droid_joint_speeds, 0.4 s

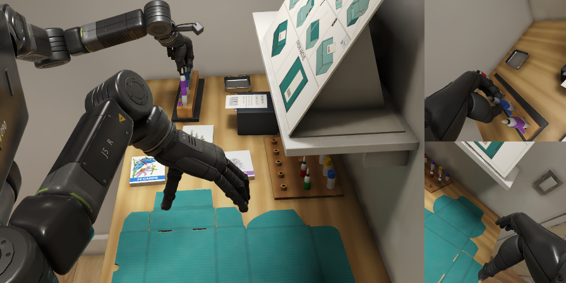R joints 89 60 -78 133 61 -87 72, 407 -199 262, 0 0 -100, 100 0 0, 96, tips 15 -12 123, 21 106 124, 4 106 125, -13 107 122, -28 104 102. L joints 7 60 4 103 26 -93 69, 405 568 128, 1 0 -100, -41 -91 -1, 8, tips 15 -34 124, 24 -58 125, 6 -57 124, -10 -40 60, -21 -40 54. Torso joints 314. Base. Camera 384 -882 807, 5 84 -54, 99 -9 -5

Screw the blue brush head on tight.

[0.00, 0.00, 0.00, 0.00, 0.00, 0.00, 0.00, 0.00, 0.000, 0.000, 0.000, 0.000, 0.000, 0.000, 0.000, 0.000, 0.000, 0.000, 0.000, 0.000, 0.000, 0.000, 0.000, -0.77, 0.17, 0.70, -0.05, 0.87, 1.02, -1.54, 1.00, -0.003, 0.010, 0.004, 0.002, -0.004, 0.001, 0.000, -0.006, 0.002, 0.000, -0.002, -0.003, -0.001, -0.003, -0.005, 0.000, 0.000, 0.000, 0.000]
